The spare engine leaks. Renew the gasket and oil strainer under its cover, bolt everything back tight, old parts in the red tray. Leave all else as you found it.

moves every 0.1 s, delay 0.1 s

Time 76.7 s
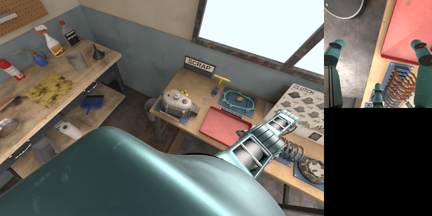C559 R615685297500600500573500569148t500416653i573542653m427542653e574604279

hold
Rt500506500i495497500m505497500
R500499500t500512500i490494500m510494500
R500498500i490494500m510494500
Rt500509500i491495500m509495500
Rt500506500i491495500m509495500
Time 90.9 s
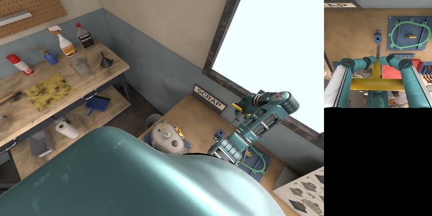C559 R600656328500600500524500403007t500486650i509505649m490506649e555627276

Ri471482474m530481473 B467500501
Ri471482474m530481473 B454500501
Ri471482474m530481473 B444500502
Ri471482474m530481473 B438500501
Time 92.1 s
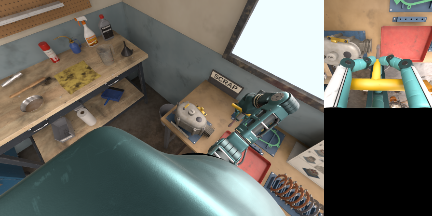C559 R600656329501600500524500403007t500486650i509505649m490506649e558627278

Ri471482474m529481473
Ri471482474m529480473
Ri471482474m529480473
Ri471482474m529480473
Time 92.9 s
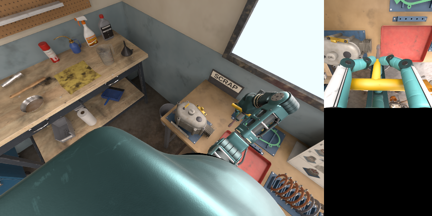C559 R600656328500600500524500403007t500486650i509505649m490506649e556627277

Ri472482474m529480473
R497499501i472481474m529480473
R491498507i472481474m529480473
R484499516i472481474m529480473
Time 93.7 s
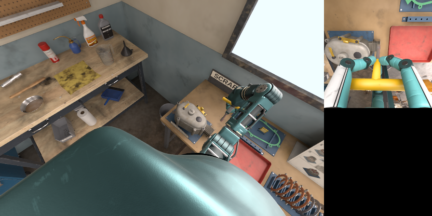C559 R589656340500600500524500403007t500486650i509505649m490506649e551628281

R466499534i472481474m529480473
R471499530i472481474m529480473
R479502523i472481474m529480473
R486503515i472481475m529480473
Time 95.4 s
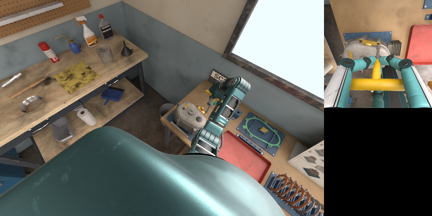C559 R574665356499600502520502402007t500486650i509505649m490506649e541630287

R500506499i472481475m528479473
R500504500t500529479i472481475m528479473
R500503500i472481475m528479473
R500502500500503500500i472481475m528479473
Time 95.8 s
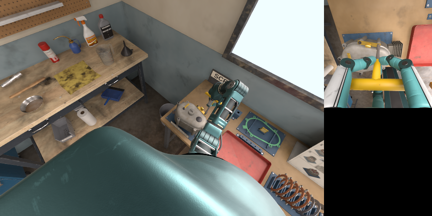C559 R574668356499600503519503402007t500486650i509505649m490506649e540631286

R500501499500507500500i472481475m528479473
R499500500500501500500i472481475m528479473
R499500500501490500500i472481475m528479473
R500501500i473481475m528479473
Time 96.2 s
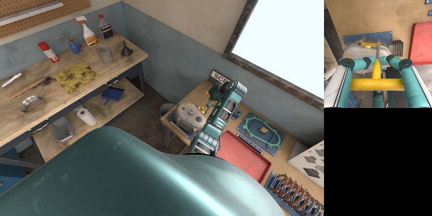C559 R574669356499600503515503401007t500487650i509505649m490506649e540631285

R501502500500500500500i473481475m528479473
R501502500500505500500i473481475m528479473
Ri473481475m528479473
Ri473481475m528479473
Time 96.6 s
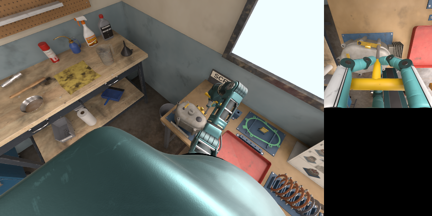C559 R574670356499600504519504402007t500487650i509505649m490506649e540631285

Ri473481475m528479473
Rt500526482i475483479m527482477
Rt500513493i488491492m513490491
Rt500499500i499500500m501500500
Ri501500500m499500500
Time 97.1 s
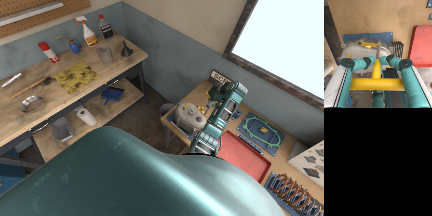C559 R574670356499600504519504402008t500486650i510506649m490506649e540631285

Rt500499500i501501500m499501500
R500501500499500500500t500499500i501501500m499501500
Rt500497500i503502500m497502500
Rt500490501i510506501m490506501
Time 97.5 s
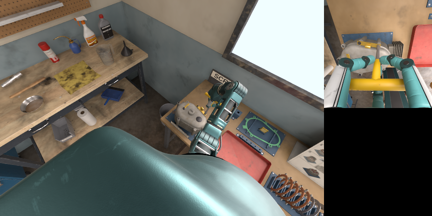C559 R574670356499600503519503402013t500483650i512507650m488507650e540631285

Rt500489501i511506502m489506502
Rt500493501
Rt500497501i505503502
R501493502499500499500m498501501
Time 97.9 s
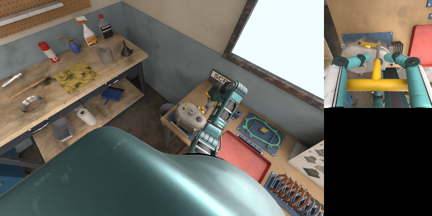C559 R574670356499600503519503402035t500473652i522513651m478513652e540631286

R504484505497500499500
R504475505
R502470502
R500467500
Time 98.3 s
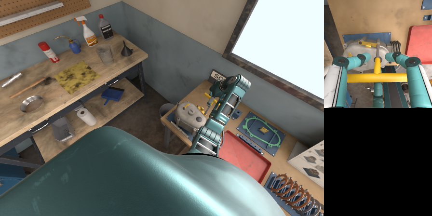C559 R575663357500600500519500402037t500473652i523513652m476514652e542628289

R500467500i499500500
R503475504500506500500t500504500i496498500m504498500
R507484511500514499500
R510495515499515500500t500504500i496498500m504498500
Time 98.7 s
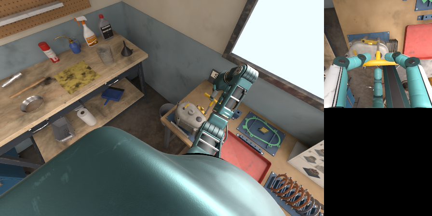C559 R576651358500600501513501401034t500474652i522512652m478513652e544624292

R512504517500512500500t500504500i496498500m504498500
R509510515500507500500t500504500i496498500m504498500
R504513511t500504500i496498500m504498500
R498510507t500504500i496498500m504498500
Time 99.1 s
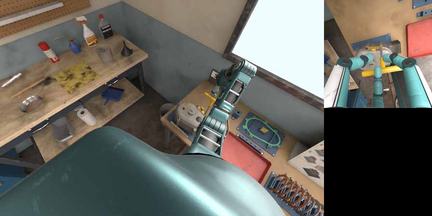C559 R580653364500600500498500400024t500479652i517510652m482510652e545620296

R493506505t500504500i496498500m504498500
R486503504t500504500i496498500m504498500
R480501503t500504500i496497500m504498500
R474500498t500504500i496497500m504498500
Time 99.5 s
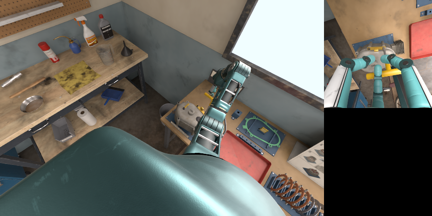C559 R576655367500600500498500400014t500484652i513508653m486508652e543620297

R471500491t500504500i495497500m504498500
R473500478t500504500i495497500m504498500
R478500466t500504500i495497500m504498500
R493500459t500504500i495497499m504498500
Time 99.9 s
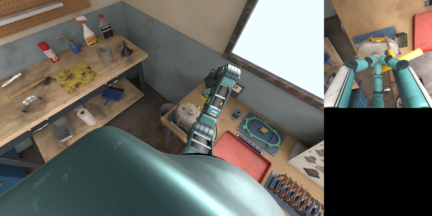C559 R565655361500600500498500400003t500489652i508505653m491505652e537627293

R510500458t500504500m504498500
R528500468t500505500i497498499m504497500
R540500482t500502499i496497498m504498498
R543500501t500504497i493496496m506496496
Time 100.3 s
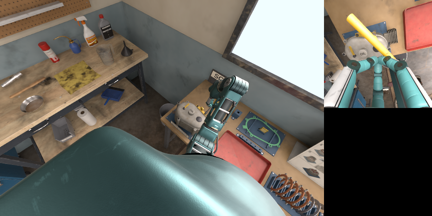C559 R571655347500600501498501400000t500492653i507504654m493504654e537634284

R539500518t500505497m507496496
R525500533t500505498
R510499542
R491499541
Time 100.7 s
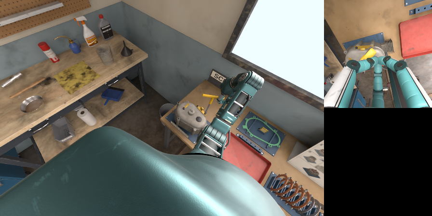C559 R584655355499600500498500400000t500492653i506504653m493504653e545626289

R474499535
R462500520m506497497
R457499503
R461500483t500504498
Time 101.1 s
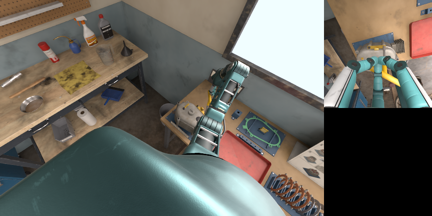C559 R573655366500600500498500400000t500492653i506504653m493504653e542621296

R470500468
R488500460
R506500458
R524501465
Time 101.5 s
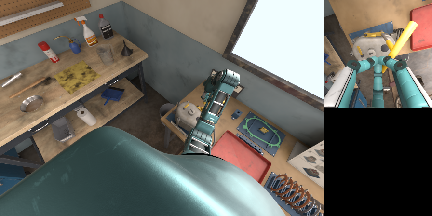C559 R564655354501600501498501400000t500492653i506504653m493504653e535631289

R537501477
R542500496i494497497m505497497
R541500514
R530500530
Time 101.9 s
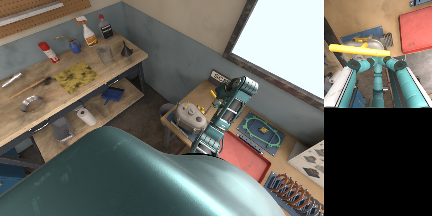C559 R578655347500600500498500400000t500492653i506504653m493504653e541632284

R515500540
R495499542
R478499537t500503498
R465499524
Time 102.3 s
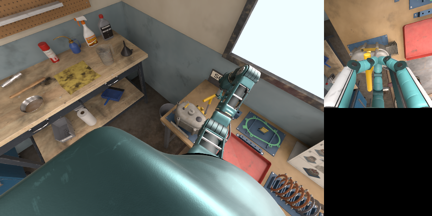C559 R582655362499600499498499400000t500492653i506504653m493504653e546621293

R457500508
R459500488
R467500471
R484500461
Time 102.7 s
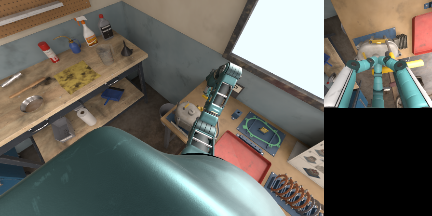C559 R566655363500600500498500400000t500492653i506504653m493504653e538625294

R501500457
R520500463i495497497
R534501473m504497497
R542501492
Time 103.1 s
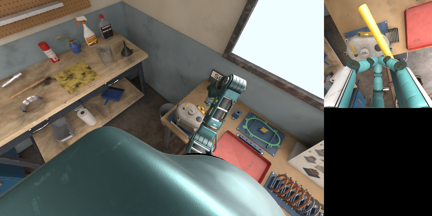C559 R568655348500600501498501400000t500492653i506504653m493504653e536633285

R542500510
R533499527i495497497
R520500538
R500500542
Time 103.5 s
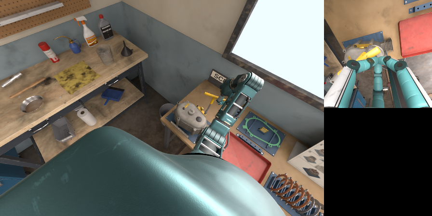C559 R583655353499600500498500400000t500492652i506504653m493504653e545627288

R482499539
R467499527
R458499512
R458500493
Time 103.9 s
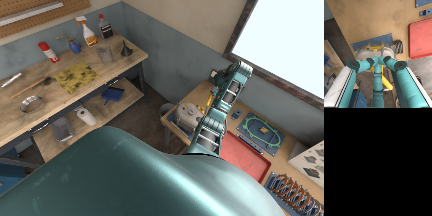C559 R576655366500600500498500400000t500492652i506504653m493504653e544620296

R464500476
R480500463
R497500457
R516501460
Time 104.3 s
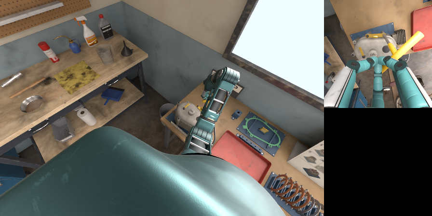C559 R564654356501600501498501400000t500492652i506504653m493504653e535630290

R531501469m504498497
R540500487
R543500505
R536500524i496497497
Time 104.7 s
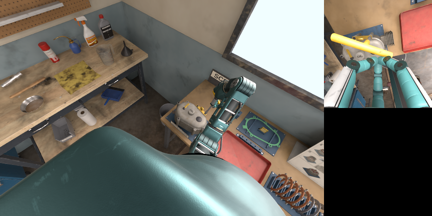C559 R576655346500600500498500400000t500492652i506504653m493504652e540633284

R523500536
R504499542
R487499541
R475499531
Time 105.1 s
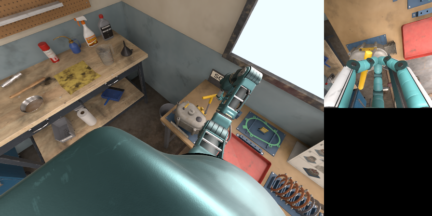C559 R583655360499600499498499400000t500492652i506504653m493504652e546622292

R471499518
R474500507
R479500501
R489496499
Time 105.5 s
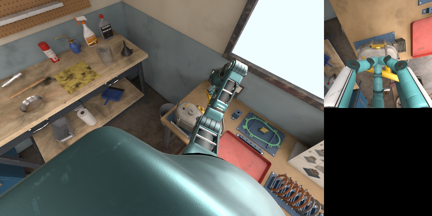C559 R573654367500600500498500400000t500492652i506504653m493504652e542621297

R499489500
R503489501
R503494501
Rt500502498
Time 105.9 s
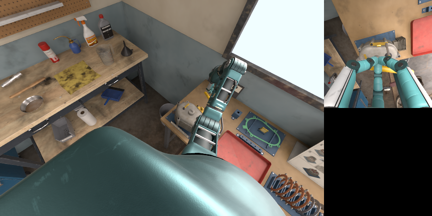C559 R572651367500600500498500400000t500492652i506504653m493504652e541621298

hold
R500500499
R501499495500502500500t500499500i499500499m501499499
R502498489500504500500t500490501i509505500m492505500
R504496482500507500500t500482500i518510500m483510500
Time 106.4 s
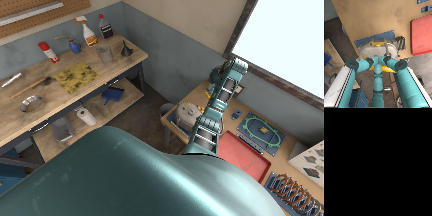C559 R572651366500600500496500400001t500491652i507504653m492504652e541621297

R505495478500509500500t500482500i518511500m483510500
R504495479500509500500m488507501
R503496484500506500500i506503500
R502498491499504500500t500499500
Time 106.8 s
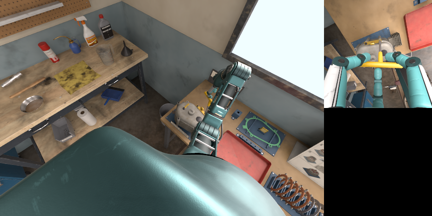C559 R573649358500600501485501401039t500472652i524514652m476514652e540625293

hold
R500500500
Ri499500500
Rt500501500
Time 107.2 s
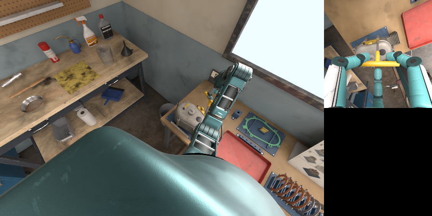C559 R574649356500600500482500402040t500472652i525514652m476514653e540626292

R497500499501500498500i499499500m501500500
R493502497503500495500
R490507496504500492500
R489513495503500492500
R493520497502500494500
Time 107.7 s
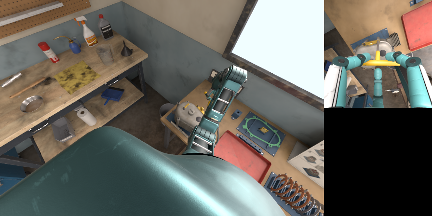C559 R572650355506600503482504402038t500472652i524514652m476514653e536630289

R498527499m501499500
R502531500t500505500i495497500m504497500
R501531500t500510500i491495500
R500526500i496498500m505497500
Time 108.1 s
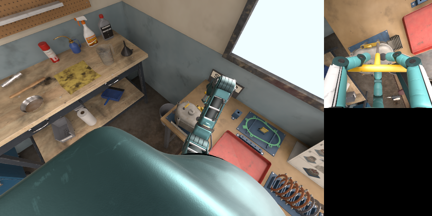C559 R570660355512599505483507402036t500473652i523513652m477513653e532635284

R499520500t500504500i496497500m505497500
R499512500t500502500i497498500m505497500
R499505500t500503498i493496497m506497497
R500501500t500499501i499500500m501499500
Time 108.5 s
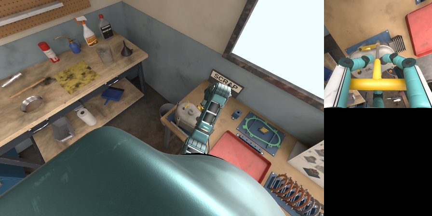C559 R570669355512599505483507402022t500481652i517510653m483510653e530637281

Rt500503499i495497498m506497498
Rt500498501i502501501m498501501
Rt500504501i498499501m503498501
Rt500503501i498499501m502499501
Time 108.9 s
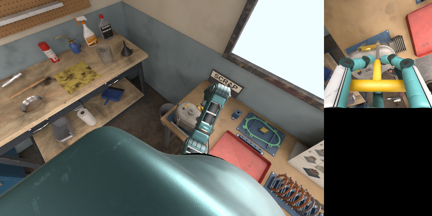C559 R570669355512599505483507402014t500483652i513507651m487507651e530637281

hold
Rt500505498i494497497m506496497
Rt500517491i480489487m520488487
Rt500526483i470482475m531482474
Ri470483475
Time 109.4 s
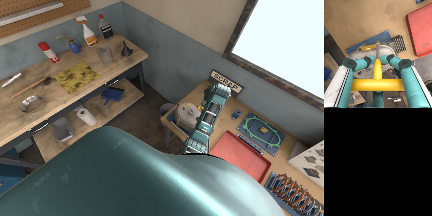C559 R570669355512599505483507402010t500486652i511507652m489506652e530637281

R503499501499500502500i471483476
R506498503498500505500t500525484i470483475m530482475
R509498504497500507500t500526483i469482474m532482473
R509499504497500508500i469482473
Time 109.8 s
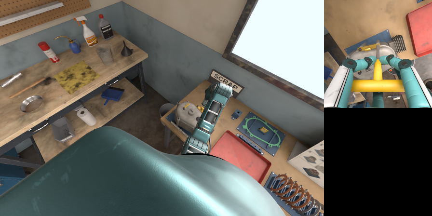C559 R571669355508600503483505402007t500488651i511506651m490506651e532636283

R507499502497486506500
R503499500499467503500
R501498499500455501500
R500498500501452500500
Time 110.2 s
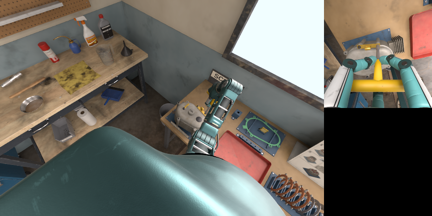C559 R573669356500600500504500400007t500488651i510506651m490506651e538631286

R500498500501452500500
R500499500500452500500
R501499500500465500500
hold
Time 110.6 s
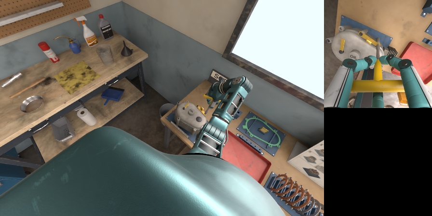C559 R574669356500600500567500425007t500488651i510506651m490506651e546623291

R500499500500497500500
hold
hold
R500492500
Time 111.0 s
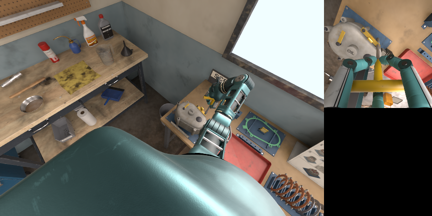C559 R574669356500600500576500436007t500488651i510506651m490506651e547621293

R500483500
R499473502500502500500
R497469504500505500500
R493475511500512500500
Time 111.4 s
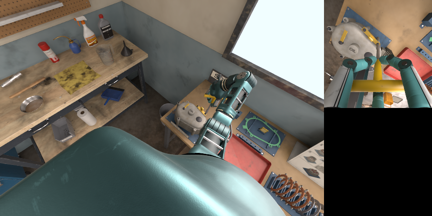C559 R573663356500600500576500435007t500488651i510506651m490506651e548620294

R488488517500520500500
R485498522500525500500
R484500523500527500500
R486500522500525500500
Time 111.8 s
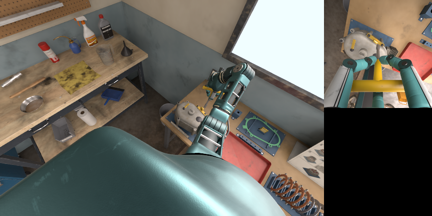C559 R569657363500600500557500418007t500488651i510506651m490506651e545620296

R488499518500521499500
R491500513501516499500
R494502509501511500500
R497503505500506500500
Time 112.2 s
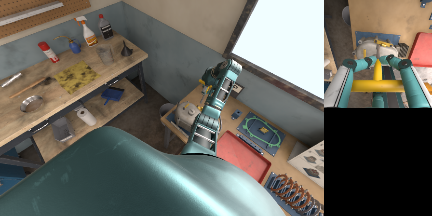C559 R564657371500600500529500404007t500488651i510506651m490506651e539620299

hold
hold
R500499500501500500500
hold
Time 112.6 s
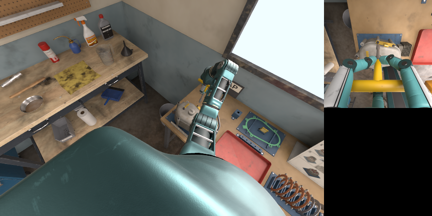C559 R564658372500600500524500403007t500488651i510506651m490506651e538620299

R500501499
R500506499500501500500
R500513499500502500500
R499518500500502500500
